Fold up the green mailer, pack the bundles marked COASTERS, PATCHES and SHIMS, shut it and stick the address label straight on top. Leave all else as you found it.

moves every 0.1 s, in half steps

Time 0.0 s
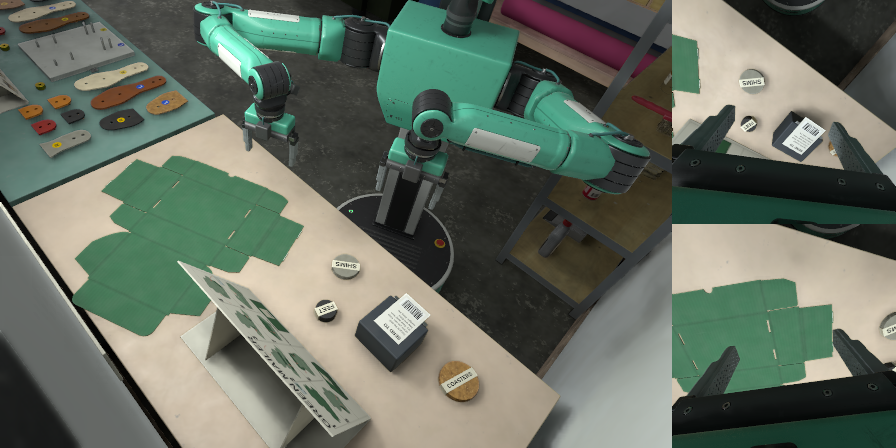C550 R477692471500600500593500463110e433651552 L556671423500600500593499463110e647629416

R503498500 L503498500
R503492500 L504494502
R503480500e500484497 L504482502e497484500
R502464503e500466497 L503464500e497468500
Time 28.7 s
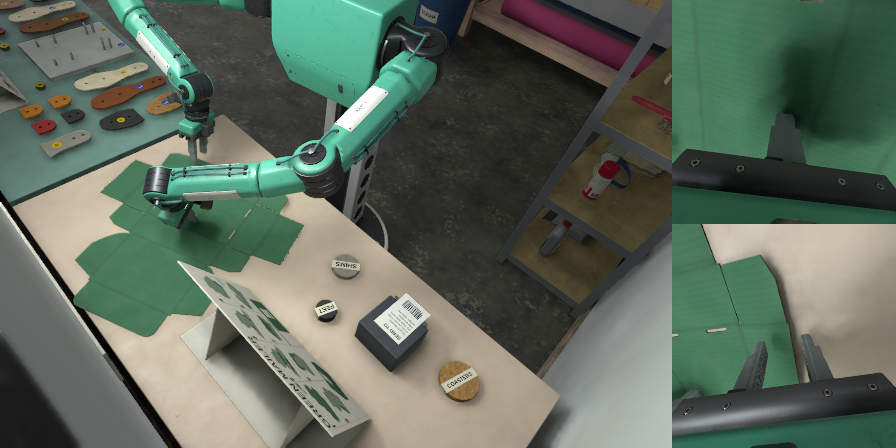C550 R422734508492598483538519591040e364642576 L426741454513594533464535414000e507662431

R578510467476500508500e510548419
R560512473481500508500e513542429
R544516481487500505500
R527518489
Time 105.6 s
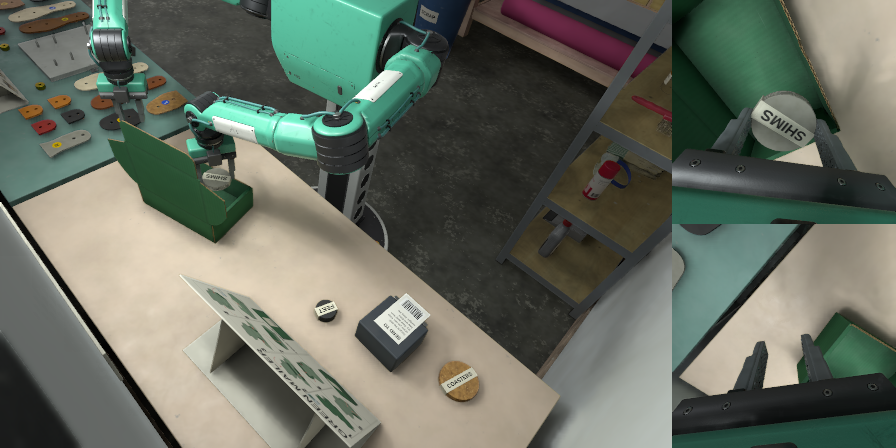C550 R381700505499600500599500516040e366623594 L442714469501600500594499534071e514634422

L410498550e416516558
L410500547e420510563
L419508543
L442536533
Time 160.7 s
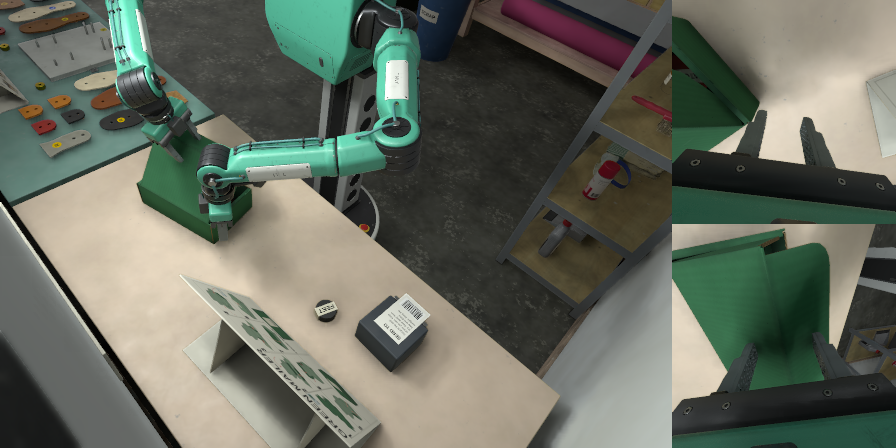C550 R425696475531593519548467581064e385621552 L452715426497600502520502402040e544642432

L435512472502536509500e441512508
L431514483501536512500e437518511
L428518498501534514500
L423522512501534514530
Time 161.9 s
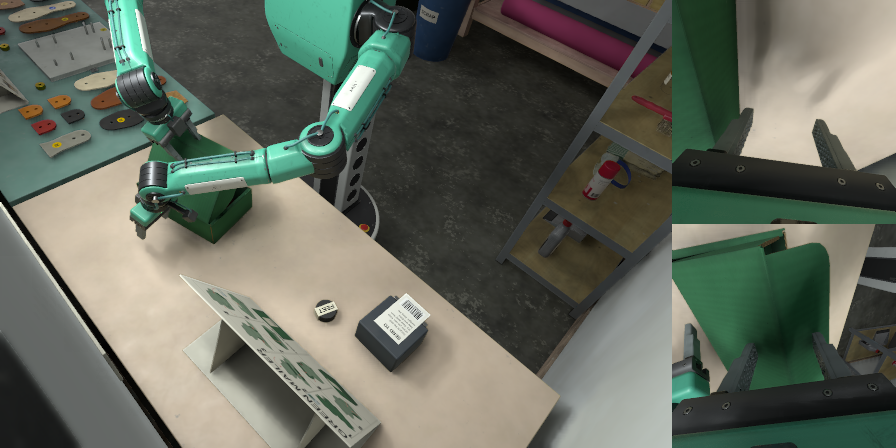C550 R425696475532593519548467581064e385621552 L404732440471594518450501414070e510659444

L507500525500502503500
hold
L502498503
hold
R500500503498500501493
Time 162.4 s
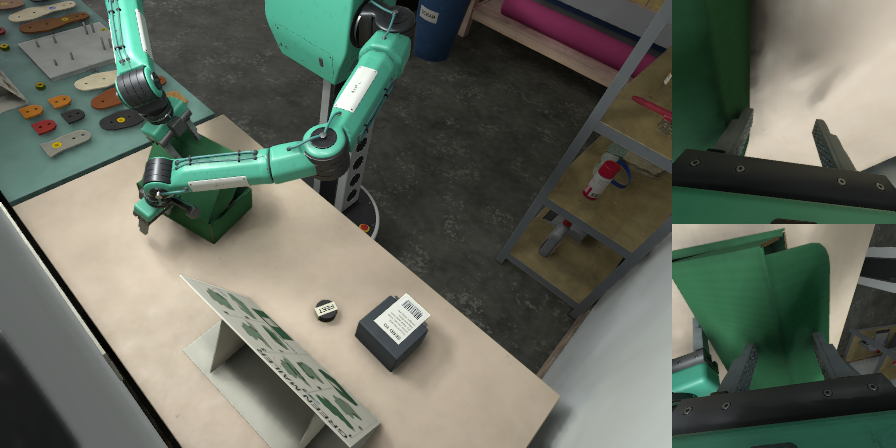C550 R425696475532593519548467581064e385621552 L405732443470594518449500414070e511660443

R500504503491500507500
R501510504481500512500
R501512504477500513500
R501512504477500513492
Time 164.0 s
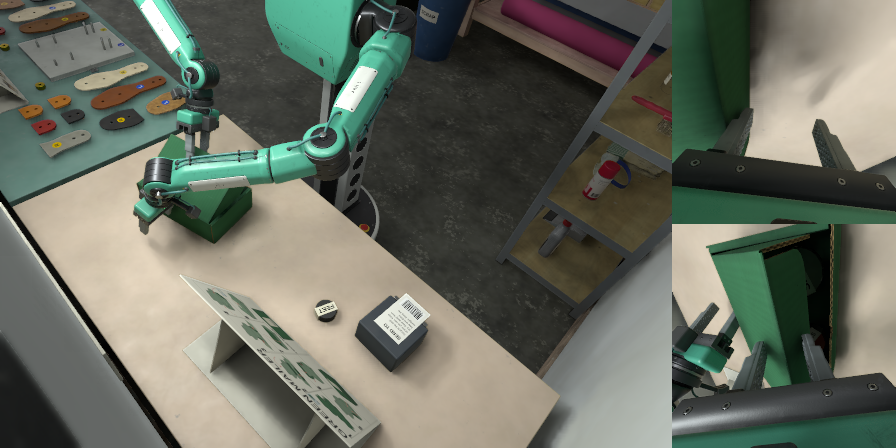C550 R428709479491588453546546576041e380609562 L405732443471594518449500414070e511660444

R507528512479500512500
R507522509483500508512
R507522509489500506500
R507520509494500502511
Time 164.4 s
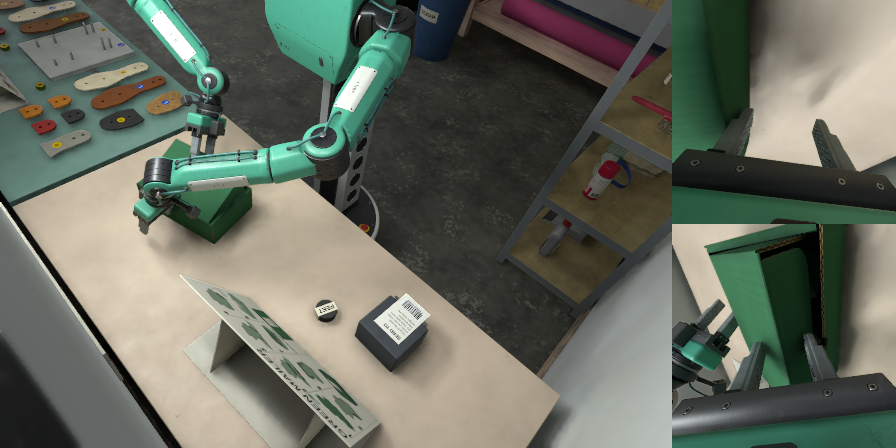C550 R429715481485580442542558570046e378618562 L405732443471594518449500414070e511660444

R506514508505500496500e502502496
R506508508514500492497e508480494
R505506509520500490500 L501498502
R505508509521500488505
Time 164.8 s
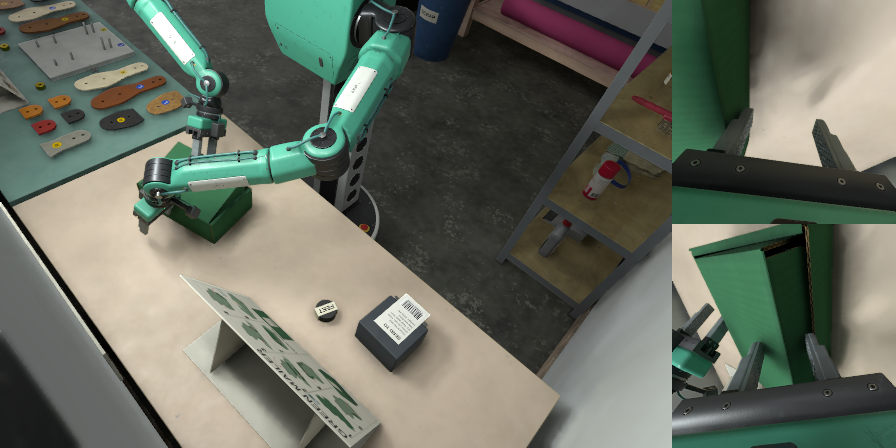C550 R430717483489585448544551574049e379616561 L405732443471594518449500414070e511660443

R506510511526500485500e505492496
R506512511529500482503e499510498
R507514512534500481500e501512494
R507516512534500481500e504512489
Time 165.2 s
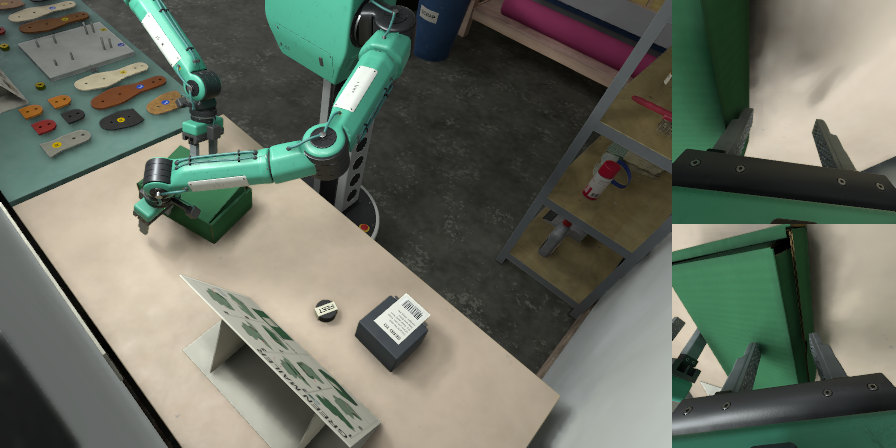C550 R431719484498593464549533581058e379615560 L405732443471594518449500414070e511660444

R506518511529502482500e501520492
R506518508525502486500e501530489
R504518505515500490500e499526493
R502518503
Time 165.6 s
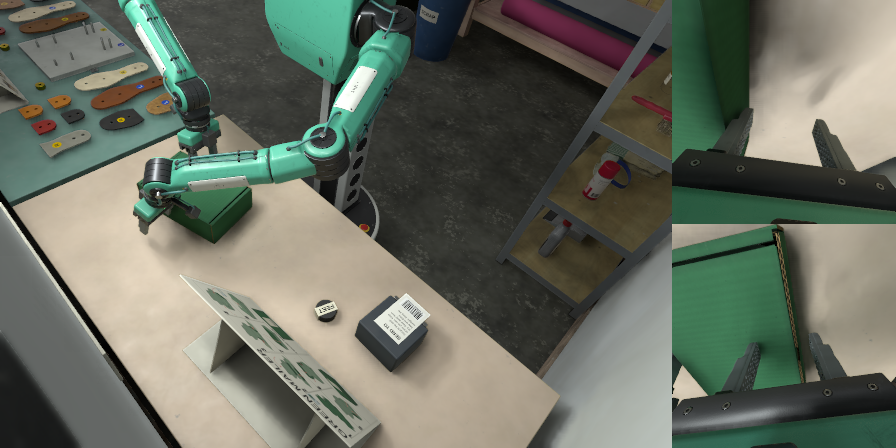C550 R431723485510598483552510585057e380619559 L405732443471594518449500414070e511660444

R502518503
R502514503
R502514503
hold
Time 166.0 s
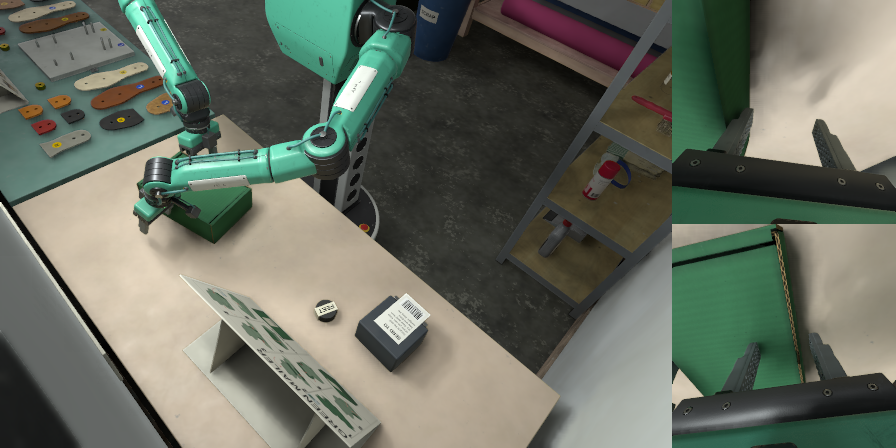C550 R431724485509598482552510585057e380620558 L405732443470594518449500414070e511660444

hold
R490478513503502498482 L515458493e511478489
R474446525506506498500 L529418488e531454475
R449444535504518499500 L541410491498492497500
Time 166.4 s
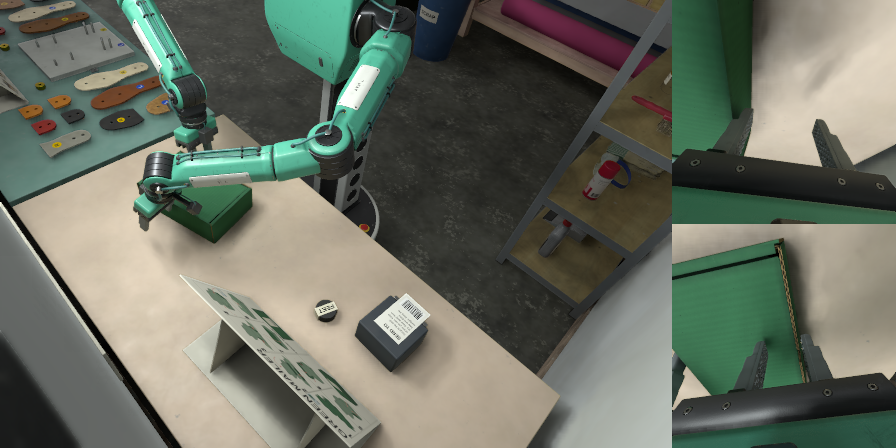C550 R429721486510598483553509584039e378616562 L406727442471594518449500414070e515655441

R426464545506528501500 L549430505499484493470
R411478549508530501500e468484563 L555456515499474488500
R409484549508532501500e472484562 L559474520499468486500
R411484545507532502500e469504567 L561482523499466486500
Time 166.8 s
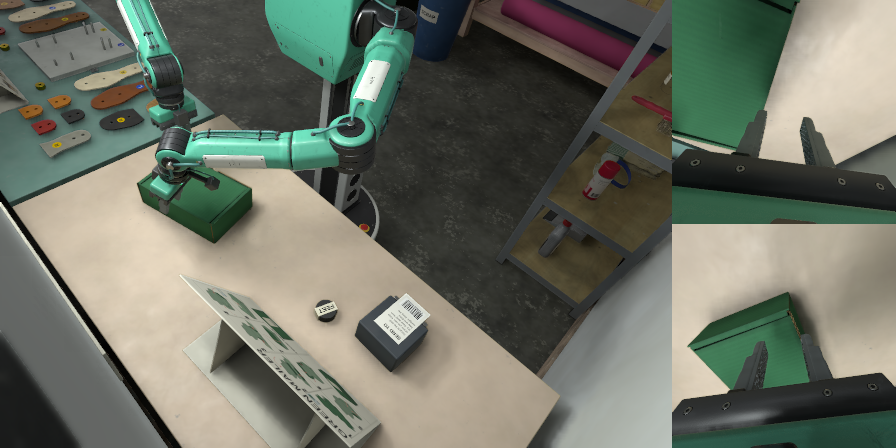C550 R411713497506599487570505571039e371611576 L419713444475596512465502406040e525647436

R410484547508532501500e467518571 L563482525499466486500
R410484547508532501500e473512567 L562482528499466486500
R410484547507534502500e481502560 L564482526498466484500
R412484546507532502500e481514560 L564484526498466484500
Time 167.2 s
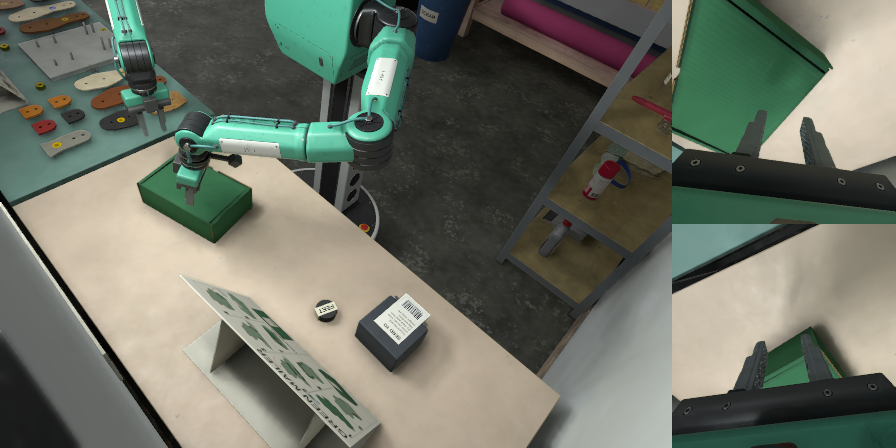C550 R391710507503600492586502551039e366613592 L432710449483598505491504401040e533641434

R411484545507532502500e481524560 L563482525499466486500
R409484546507532502500e486518554 L563484525500466484500
R410484547507532502500e493502546 L563482525499466483500
R410484547508532501500 L564482526498464484500
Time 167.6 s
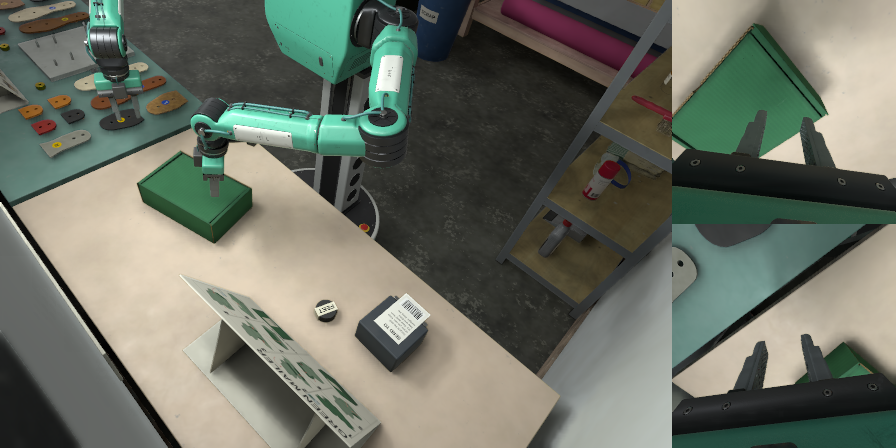C550 R373707516501600496595501532039e363615605 L444707454492600502513503401040e539637432

R416484543508530501500 L560484524497466487500
R450490527504518502500 L535490516499480493500
L514496505
hold
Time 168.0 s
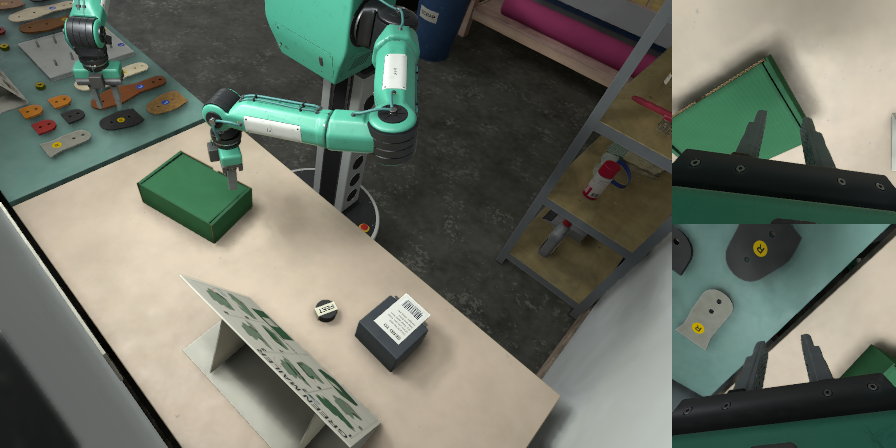C550 R359705524500600500599500515039e362616611 L454704458499600500533500405040e542636432

hold
hold
hold
L502498503
R504498502 L504498502
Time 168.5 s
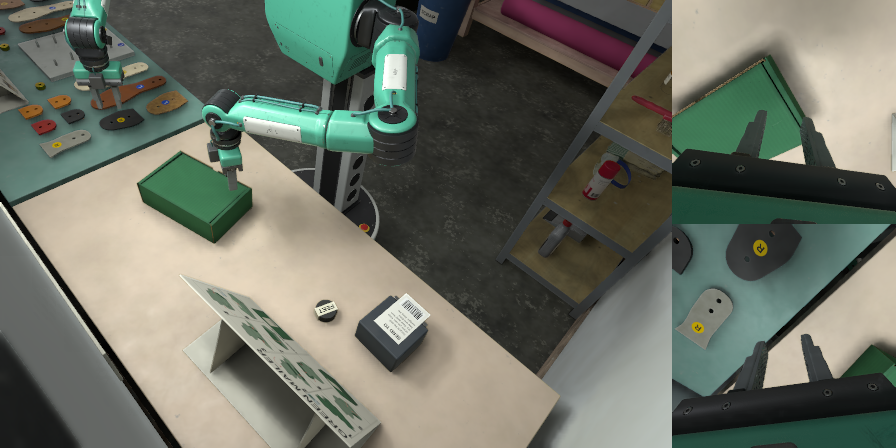C550 R359705524500600500599500515039e362616611 L454704458499600500532500405040e542636432

L504498502
R503498500
hold
hold
B498500505
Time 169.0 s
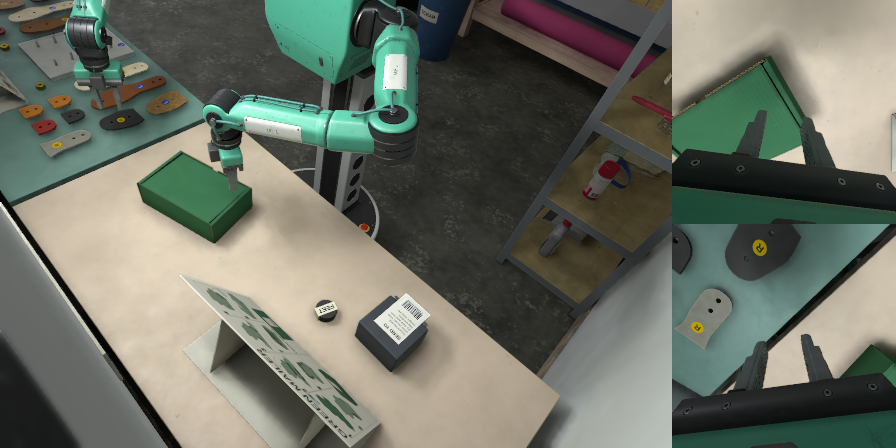C550 R359705523500600500599500516039e362616611 L454704458499600500532500405040e542636432

B492501519
B484501536
L508496501500500500500 B478501548
B477501550
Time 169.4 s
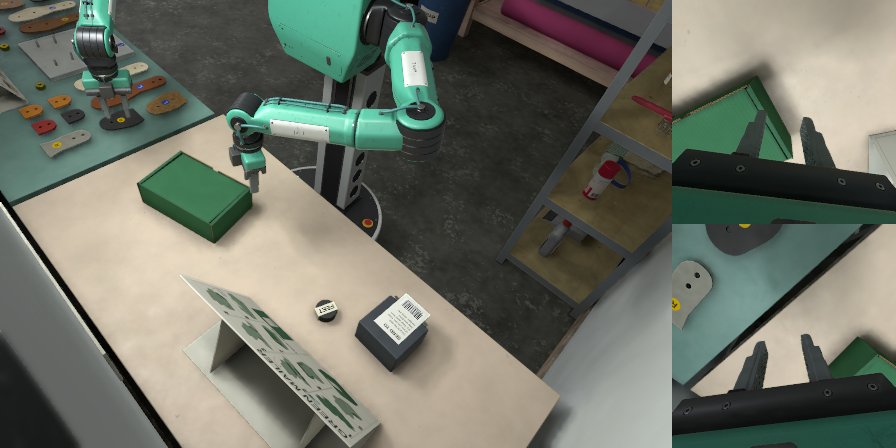C550 R370705513500600500597500525039e365616600 L471705456500600500541500409040e561635439

B481501541
B489501525
hold
hold
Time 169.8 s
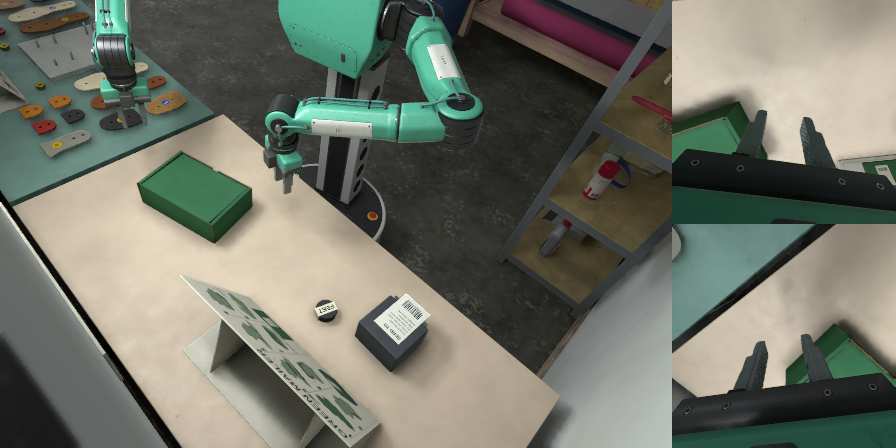C550 R381705505500600500595500533039e368616591 L486704457499600500548500412040e577636447

hold
hold
hold
hold
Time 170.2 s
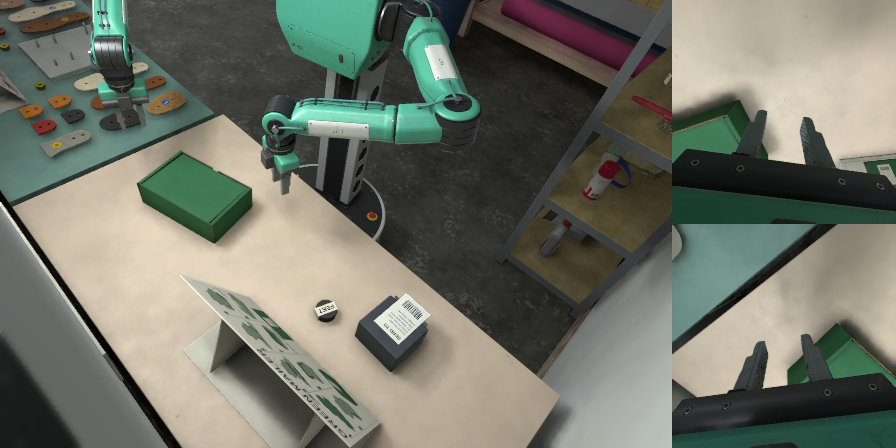C550 R380705505500600500595500533039e368616591 L485704457500600500548500412040e576635447

hold
hold
hold
hold
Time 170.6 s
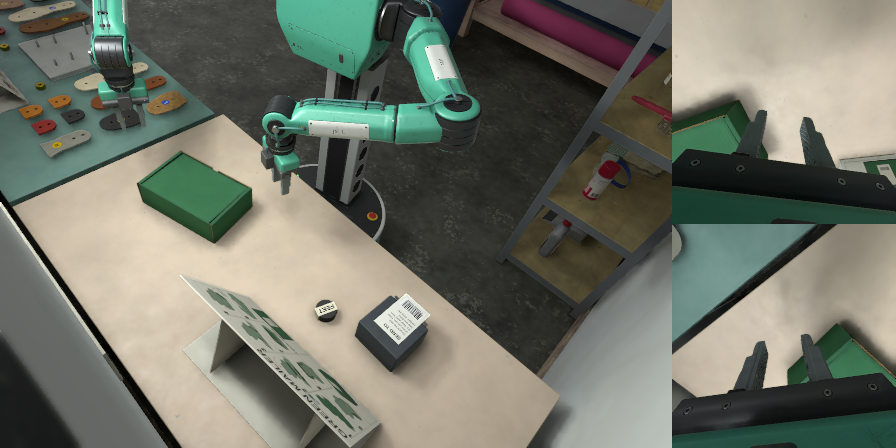C550 R380705505500600500595500533039e368616591 L485704457500600500548500412040e576636447

R509500493500484500487 L532498483487510500492
R516504482500468500500 L562500462476520498500
R521506476500464500500 L577502452473522498500
R521506476500464500500 L577500452472522497500
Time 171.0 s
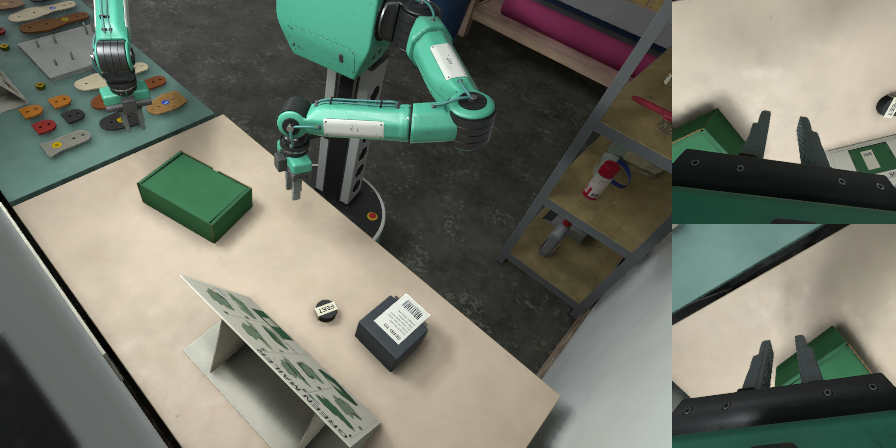C550 R383706501500600500587500549026e369617588 L495705450500599486538487408032e586634448

R518508478500462500500e508508465 L575500454470524498500e569490520
R517508476500462500500e510504467 L571500457470524498500e570490521
R517506476500464500500 L572502456472522497500e568498523
R518506478500464500500 L573502453472522497500e572502527
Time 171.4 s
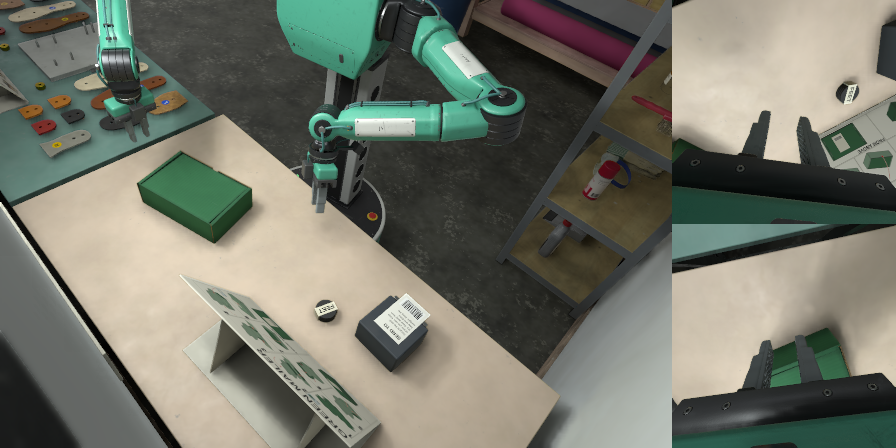C550 R387708496500600500570500572026e370618581 L511705440497594465521466408032e603633452

R518506478500464500500 L571502455473522498500e576506532
R517506479500466500500 L571500457473522498500e577508536
R510502487500478500500 L572500456470522498500
L572502456470522498500
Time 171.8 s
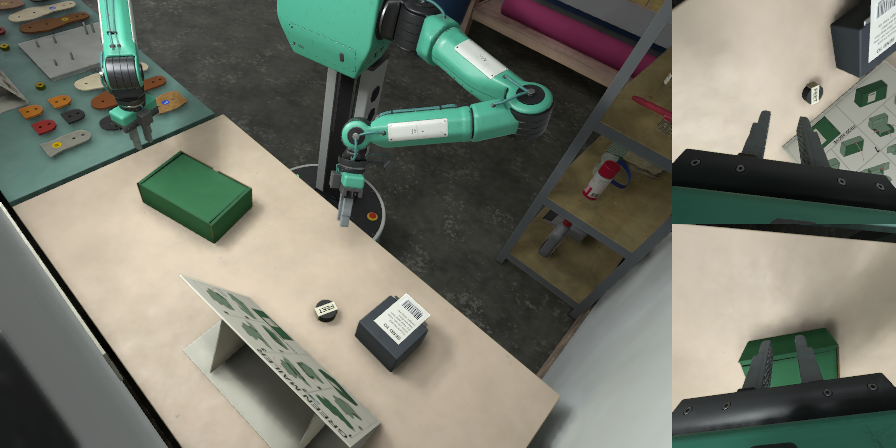C550 R390710491500600500552500585026e372619576 L525706431492586449508450414032e620634461

L572502456470524498500
L571500455473524498500
L572500456473522498500
L572500456470522498500
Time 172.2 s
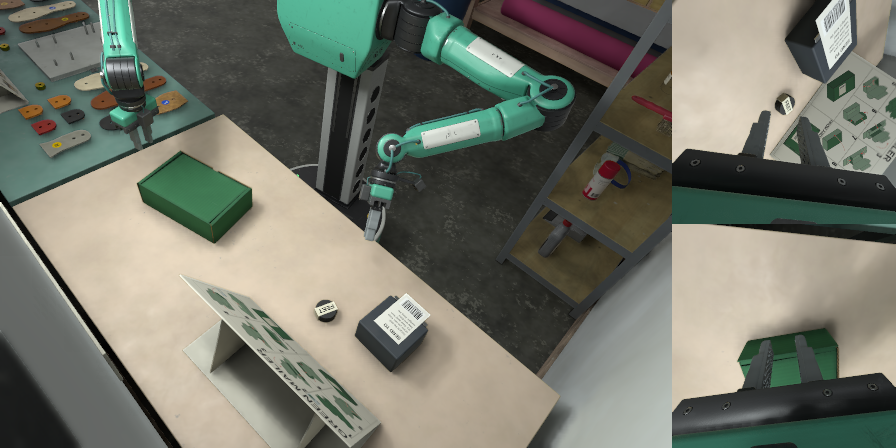C550 R390710491500600501551500586026e372619576 L542706419482572433491431428032e638637474

R500500503 L571500455470522498500
L571500455472522499500
L571500455470524498500
L571500455470524498500e538506552
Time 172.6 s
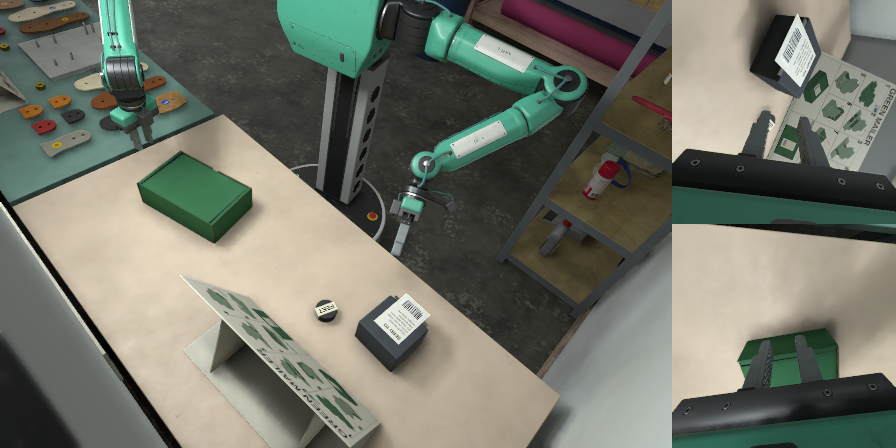C550 R390710491500600501551500586026e372619576 L558707409471556423479417448032e650637488

L571500455470522498500e529504543
L567502455472520499500e519504531
L549520459477518500500
L528538465484514500500
